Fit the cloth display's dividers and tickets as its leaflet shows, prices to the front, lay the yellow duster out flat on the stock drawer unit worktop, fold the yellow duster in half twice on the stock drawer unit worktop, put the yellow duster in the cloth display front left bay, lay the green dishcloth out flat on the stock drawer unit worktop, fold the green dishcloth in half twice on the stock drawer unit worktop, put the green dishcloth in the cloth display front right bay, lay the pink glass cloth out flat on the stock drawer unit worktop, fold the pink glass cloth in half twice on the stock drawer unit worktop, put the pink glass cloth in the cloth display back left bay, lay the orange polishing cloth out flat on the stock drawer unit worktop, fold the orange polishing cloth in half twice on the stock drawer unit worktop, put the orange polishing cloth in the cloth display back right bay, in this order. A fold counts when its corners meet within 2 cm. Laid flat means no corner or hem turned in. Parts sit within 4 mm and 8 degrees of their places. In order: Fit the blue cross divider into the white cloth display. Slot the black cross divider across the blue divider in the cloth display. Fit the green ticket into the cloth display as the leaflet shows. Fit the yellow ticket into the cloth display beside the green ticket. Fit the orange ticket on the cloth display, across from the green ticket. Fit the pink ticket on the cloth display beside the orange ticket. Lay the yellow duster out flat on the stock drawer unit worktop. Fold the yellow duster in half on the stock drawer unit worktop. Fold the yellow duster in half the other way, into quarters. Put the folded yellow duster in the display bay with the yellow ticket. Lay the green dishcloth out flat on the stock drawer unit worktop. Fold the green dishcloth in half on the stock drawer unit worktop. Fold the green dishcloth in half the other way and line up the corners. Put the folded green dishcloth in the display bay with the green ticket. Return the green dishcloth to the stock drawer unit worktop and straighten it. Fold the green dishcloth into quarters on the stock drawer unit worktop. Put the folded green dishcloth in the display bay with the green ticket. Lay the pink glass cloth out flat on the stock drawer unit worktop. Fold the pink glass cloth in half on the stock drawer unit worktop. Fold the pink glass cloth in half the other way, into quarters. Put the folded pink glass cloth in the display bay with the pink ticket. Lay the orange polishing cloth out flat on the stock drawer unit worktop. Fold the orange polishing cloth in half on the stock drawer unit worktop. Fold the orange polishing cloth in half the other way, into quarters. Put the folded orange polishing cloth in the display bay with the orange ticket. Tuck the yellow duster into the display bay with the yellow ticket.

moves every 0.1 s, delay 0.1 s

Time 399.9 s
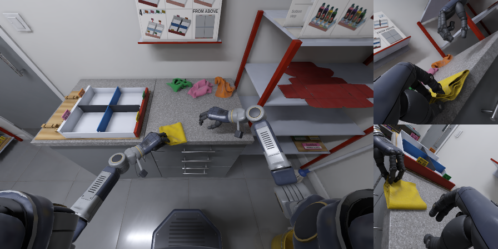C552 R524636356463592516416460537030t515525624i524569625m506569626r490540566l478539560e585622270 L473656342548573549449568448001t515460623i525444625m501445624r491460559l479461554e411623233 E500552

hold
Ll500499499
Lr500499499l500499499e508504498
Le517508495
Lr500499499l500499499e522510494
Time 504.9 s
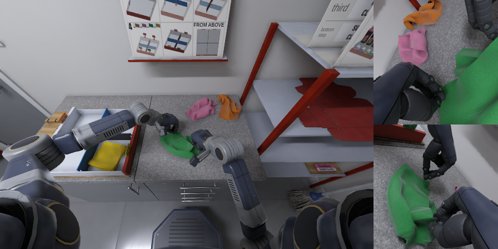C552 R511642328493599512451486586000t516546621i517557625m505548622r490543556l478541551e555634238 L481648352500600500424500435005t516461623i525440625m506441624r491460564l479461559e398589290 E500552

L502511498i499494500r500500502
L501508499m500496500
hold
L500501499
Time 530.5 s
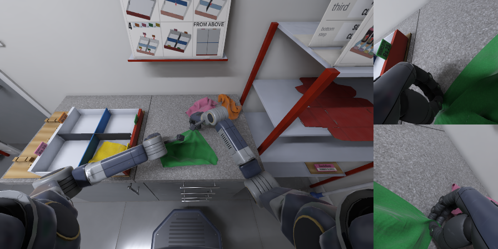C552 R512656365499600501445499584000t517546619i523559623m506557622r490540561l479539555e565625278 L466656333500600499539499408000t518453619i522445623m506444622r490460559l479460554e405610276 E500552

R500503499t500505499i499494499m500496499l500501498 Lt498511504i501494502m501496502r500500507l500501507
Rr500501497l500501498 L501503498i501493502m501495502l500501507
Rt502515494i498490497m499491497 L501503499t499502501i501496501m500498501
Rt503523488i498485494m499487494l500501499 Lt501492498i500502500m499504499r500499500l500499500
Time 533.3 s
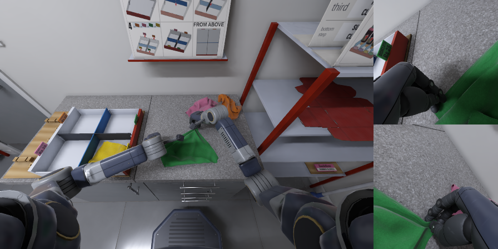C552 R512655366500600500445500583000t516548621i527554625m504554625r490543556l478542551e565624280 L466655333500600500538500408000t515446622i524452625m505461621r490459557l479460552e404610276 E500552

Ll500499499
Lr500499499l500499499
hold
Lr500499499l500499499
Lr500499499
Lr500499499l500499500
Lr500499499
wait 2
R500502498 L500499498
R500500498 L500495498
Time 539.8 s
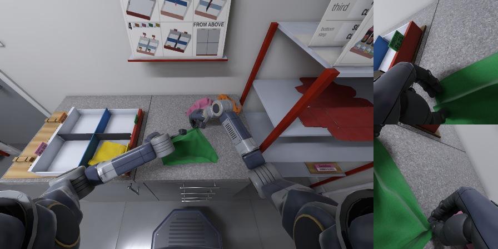C552 R512653365501600500421501561000t514550621i521554625m504552624r490543556l478542551e567620284 L465655335498600502558503419027t515474624i524432625m506432625r490460566l479461559e412614278 E500552

L500497499
L500493499t501498500m500501500
L500489499t500500501m500500499
L500489501t500499500m500501500
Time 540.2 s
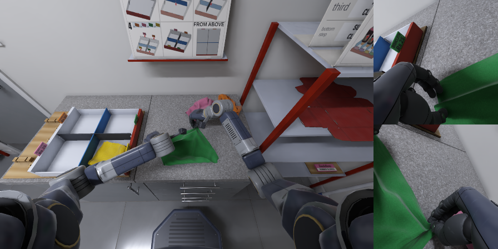C552 R512653365501600500421501561000t514550621i521554625m504552624r490543556l478542551e567620284 L465653334498600502558503419025t515473624i524433625m506433625r490460566l479461559e412614278 E500552

L499493507500499500500i500501500
L498497511500499499500t500497499m500500501
L498499513500499499500t500494498i499503499m500502499r500500499l500500499e500495507
L498501512500499499500t500499500i499500500m500501500r499500500l501500500
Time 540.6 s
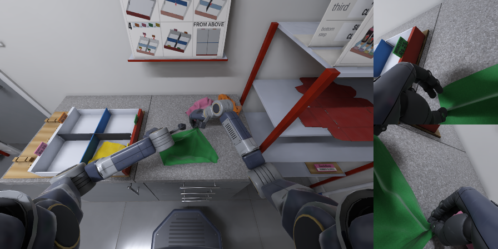C552 R512653365501600500421501561000t514550621i521554625m504552624r490543556l478542551e567620284 L465651339499600501559502419021t515470624i524434625m506434625r490460566l479461559e412613280 E500552

L498503508t500496500i499502500m500503499r500500499l500500499
L498505505500499500500t501491498i500505499m500505498r500500497l500499498
L499506502t500502500i501500500m500499500r500500501l500500501
L501505500t499505501m500498501
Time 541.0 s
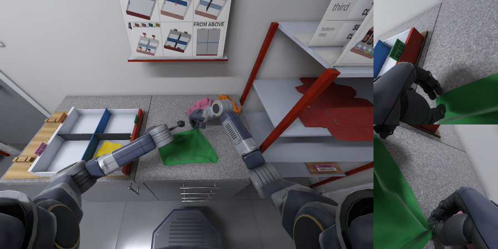C552 R512653365501600500421501561000t514550621i521554625m504552624r490543556l478542551e567620284 L464653342499600501560501420012t516464623i523438624m506437624r490460564l479460558e413613281 E500552

Lr500500502
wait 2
Lt500501500
L500503500500503500500
L501507501500507500500
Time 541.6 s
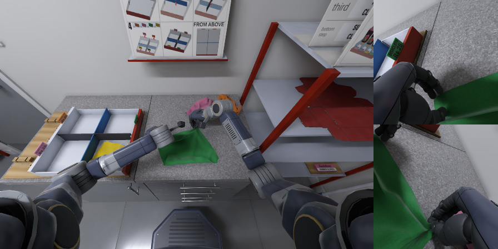C552 R512653365501600500421501561000t514550621i521554625m504552624r490543556l478542551e567621284 L464654342499600501560501420022t515471624i524435625m506435625r490460566l479461560e412613280 E500552

L501507501500506500500
L501504500t500498500i500501500m500502500
Lt501491498i499504499m500504498r500500499l500500499
Lt503477493i498511497m499511496r500500497l500500497
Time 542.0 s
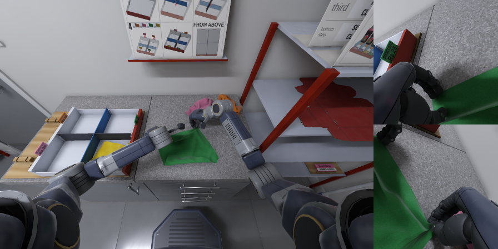C552 R512653365501600500421500561000t514550621i521554625m504552624r490543556l478542551e567621285 L465655343499600501554501416020t514471624i524435625m506436625r490460566l479461560e411613280 E500552

L499503500t505466485i497516494m499516493l501500497
L499501499500500500500i498514495r500500497
L500500498t503478489i499512496m500511496r500500497l501499497
L500501498
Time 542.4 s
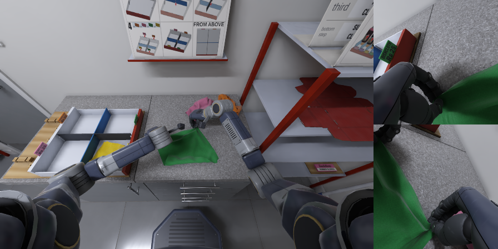C552 R512653365501600500421501561000t514550621i521554625m504552624r490543556l478542551e567620284 L464656343499600501554501416000t516457620i522442623m505444622r490460563l479461557e411613279 E500552

Lr500500497l500500498
L501503499t502481491i498511496r500500497l500500498
L501503499t501487495i498509498m499508497l500500498
Lt501489496i498507498m499507498r500499498l500499498
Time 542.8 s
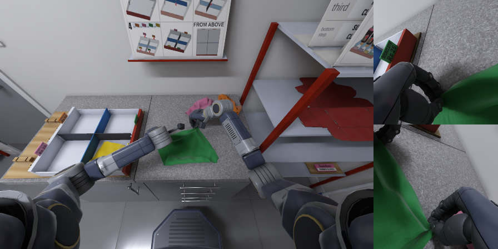C552 R512653365501600500421501561000t514550621i521554625m504552624r490543556l478542551e567620284 L464656343499600501554501416000t517457621i524443624m506444623r490460559l479460554e411613280 E500552

Lt502480491i498512496m499511495
L500503498t502477489i498513495m500512494r500499499l500499499
L500502498t503474486i498515494m500514493r500499499l500499499
Lt503473486
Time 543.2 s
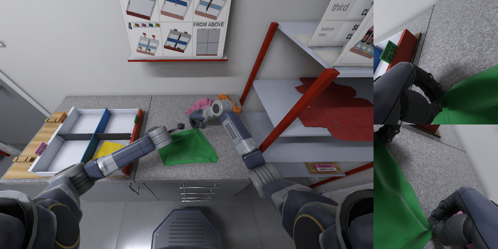C552 R512653365501600500421501561000t514550621i521554625m504552624r490543556l478542551e567620285 L464656343499600501554501416000t517457621i524443624m508444624r490459557l478459552e411613280 E500552

Lt503472485i496516493r499499499
Lm495515492r499499499
Li496517493
Lt503472485m497516492r500498499
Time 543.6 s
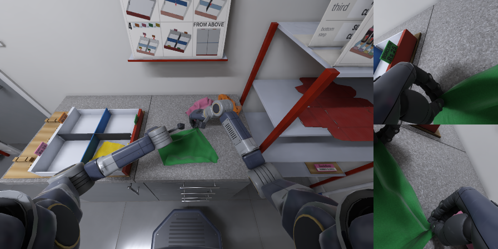C552 R512653365501600500421501561000t514550621i521554625m504552624r490543556l478542551e567620284 L464656343499600501554501416000t517456621i522443624m504447623r490458556l478458551e411613280 E500552

hold
L501503498i497518493
Lt502472485
hold
Lt501471484m498510494
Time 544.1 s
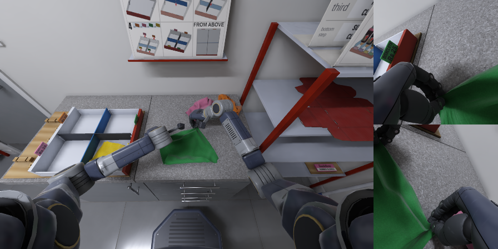C552 R512653365501600500421501561000t514550621i521554625m504552624r490543556l478542551e567620285 L464656343499600501554502416000t519456622i526443625m507451622r490457556l478458551e411613280 E500552

R501499499 L501502499i494518492
R502497497500503501500 L501498499499503500500i494519492
R503494495501507501500 L501493498500506500500t501471484
R505490493502511501500 L500486498501509501500
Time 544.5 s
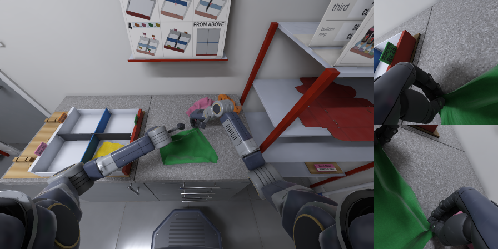C552 R513652364500600500424500565000t514550621i521554625m504552624r490543556l478542551e567622282 L465654342500600501551501414000t519456622i522442625m507451622r490457556l478458551e410612279 E500552

R506486490502513502500 L499480498501512501500
R507483488501513502500 L500478499501512501500t501471483i497521491m498510494
R507481488501513501500 L502477499502511500500e489488504
R507479488502512501500 L504476499502511500500t500471483
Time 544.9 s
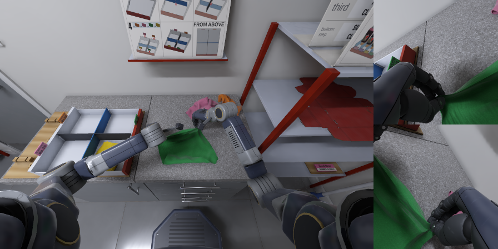C552 R515646361498600503436496577000t515549621i521555625m504552624r490543556l478542551e567625277 L465647343499600503537503407000t521454622i527443626m506455620r490457556l478458551e407609279 E500552

R507477487502511501500 L504476499502511501500t499473484i491519492m500505498
R508476487502511501500 L503476499502511501500i490518492
R508476487502511501500 L503477499502510500500i493520491
R508476487501511501500 L504477498502510500500i499523490e491488503
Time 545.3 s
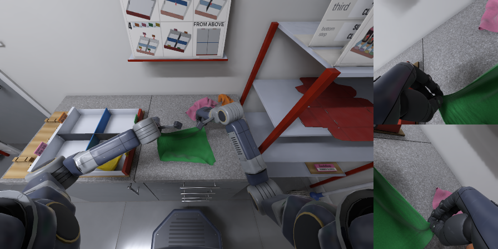C552 R518636356497600507451492587000t515549621i521555625m504552625r490543556l478542551e566627273 L466636343498600506520506402000t517451621i521441626m505459618r490457556l478458551e403604281 E500552

R508476487501511501500 L504476498503510500500e491486504
R507476487502510501500 L504476498503509500500
R506476487502508500500 L504476497502508500500
R506476487501507500500 L504475496502507500500
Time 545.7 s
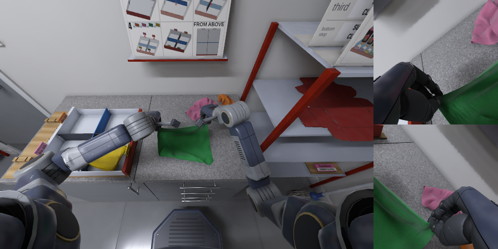C552 R522624350497599511467489594000t515549621i521555626m504553625r490543556l478542551e566627272 L468624342500599510505510401000t516451621i520441626m505460618r490457556l478458551e399598283 E500552

R506476487501506500500 L504476495502506500500
R506476487502506500500 L504476495501506500500
R505476487502506500500 L504475495502506500500e497487508
R505475487501506501500e504492515 L504475495502505500500e497486508
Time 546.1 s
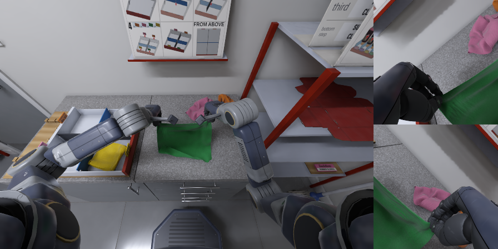C552 R524613345497599514476486596000t515549621i521555626m504553625r490543556l478542551e565626276 L470614341501599513496513401000t516451621i520441626m505460618r490457556l478458551e397593285 E500552

R505474487501506501500 L504476495502505500500
R505475487501504500500 L504476493501504500500
R504475487501502500500 L502476490501502500500
R504475488 L502475489501501500500
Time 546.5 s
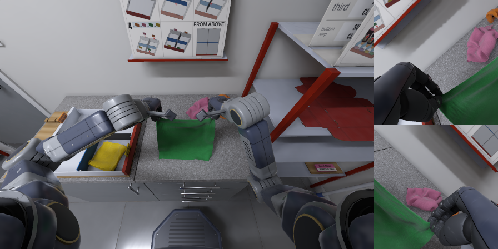C552 R526603339497599516482484597000t515549621i520555626m504553625r490543556l478542551e566622283 L471603338501599515490515402000t516451621i520441626m505460618r490457556l478458551e397589289 E500552

R503476487501501500500 L502475489501501500500
R502475486502501500500e518477524 L502476487501501500500e501484510
R501475484e550457528 L501478485501501500500e500483509
R503480480501501500500e557450523 L501480481502500500500e497480506
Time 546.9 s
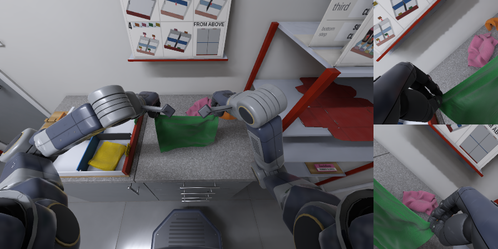C552 R527593335497598518483482597000t515549621i520555626m504553625r490543556l478542551e569616290 L472594333502599517489517402000t516451621i520441626m505460618r490457556l478458551e398584292 E500552

R504486477501501501500e546455515 L501483478502500500500e495476505
R501489480501500501500e531465509 L500487481502500500500e495478503
R500492486e519475505 L500491487e496483501
R499496493e509487502 L499496494
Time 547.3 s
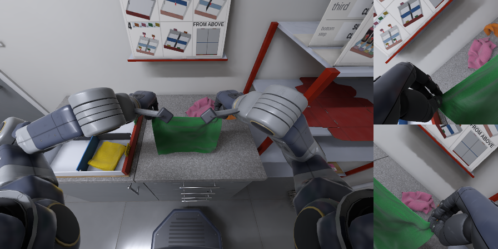C552 R527587326497598520484479597000t515549621i520556626m504553625r490543556l478542551e590594299 L472587326502598520489520403000t516451621i520441626m505460618r490457556l478458551e396573294 E500552

hold
hold
hold
hold
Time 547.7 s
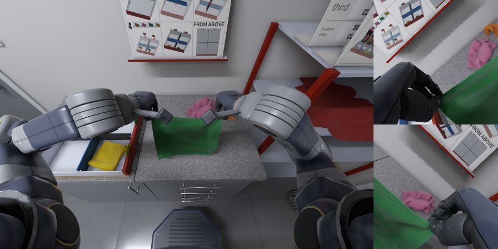C552 R527587326497598520484480597000t515549621i520556626m504553625r490543556l478542551e591593299 L472587325502598519489520403000t516451621i520441626m505460618r490457556l478458551e396573294 E500552

hold
hold
L500499499
hold
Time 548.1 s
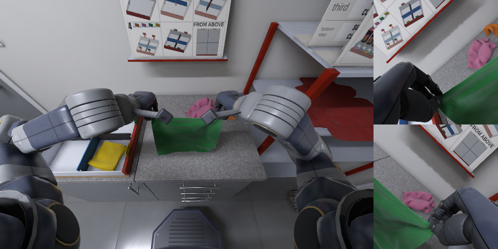C552 R527587326497598520484480597000t515549621i520556626m504553625r490543556l478542551e591593299 L472587325502598519489520403000t516451621i520441626m505460618r490457556l478458551e396573294 E500552

hold
hold
hold
hold
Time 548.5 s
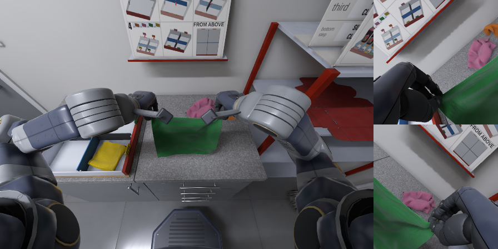C552 R527587326497598520484480597000t515549621i520556626m504553625r490543556l478542551e591593299 L472587325502598519489520403000t516451621i520441626m505460618r490457556l478458551e396573294 E500552

hold
hold
hold
hold
